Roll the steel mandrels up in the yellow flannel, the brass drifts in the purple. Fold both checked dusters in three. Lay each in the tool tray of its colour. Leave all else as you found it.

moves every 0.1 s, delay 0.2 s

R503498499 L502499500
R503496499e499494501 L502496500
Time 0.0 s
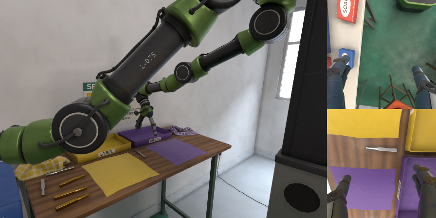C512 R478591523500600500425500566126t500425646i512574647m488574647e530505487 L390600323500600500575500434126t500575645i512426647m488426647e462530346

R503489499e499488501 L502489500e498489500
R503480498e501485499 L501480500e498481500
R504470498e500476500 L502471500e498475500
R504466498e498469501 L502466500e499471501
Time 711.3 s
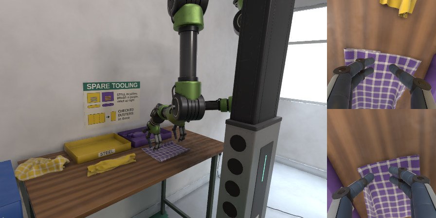C512 R528612550500600501558501419030t500476645i512523646m488524647e616534505 L489613515501600500433500574030t500524645i512477646m488477646e524534422

R500503498500494501500
hold
R500500499500499500500
hold
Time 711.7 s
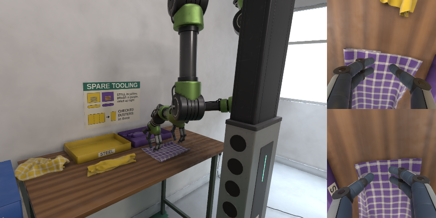C512 R528614549500600500566500425030t500476645i512523646m488524647e616534505 L490614515500600500433500575030t500524645i512477646m488477646e523534422

hold
hold
R502501499 L500501499
R503503500499500499500 L500503499499500499500
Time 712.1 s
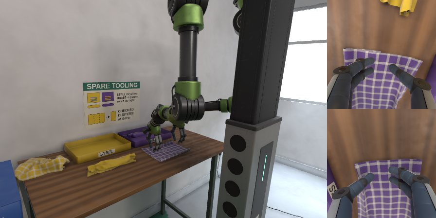C512 R527614549500600500567500425030t500476645i512523646m488524647e616534505 L490614515500600500433500575030t500524645i512477646m488477646e523534422

R504506500 L500506499
R504509500498500499500 L500509500498500498500
R504510500498500499500 L500511500
R503511500 L500511500
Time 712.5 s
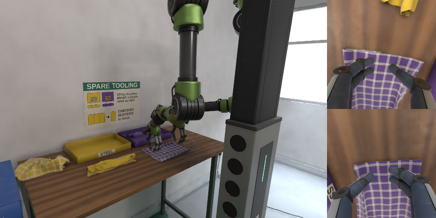C512 R528616549501600499567499425030t500476645i512523646m488524647e615534505 L490616515501600499433502575030t500524645i512477646m488477646e523534423

R502511499499500499500 L501511499499500499500
R502512499 L501510499
R501510499 L501510499
R501509499 L501509499
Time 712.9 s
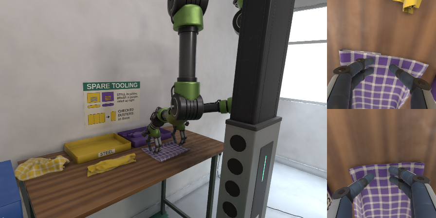C512 R529619549502600497566497425030t500476645i512523646m488524647e614534505 L490619515503600498433504575030t500524645i512477646m488477646e523534425

R501507499 L500507499
R501505499
L500502499
hold
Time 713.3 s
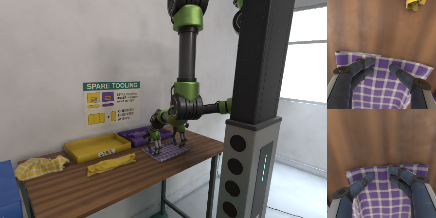C512 R529622549502600497566496425030t500476645i512523646m488524647e613534505 L490622515503600498433504575030t500524645i512477646m488477646e523535426

hold
Rt500504500i500497500m500496500 L501501499t500497500i500503500m500504500
Ri500496500m500495500 L501501499500500501500t500496500i500504500m500505500
R500501499501500500500t500504500i500496500m500495500
Rt500504500i500496500m500495500 Lt500496500i500504500m500505500
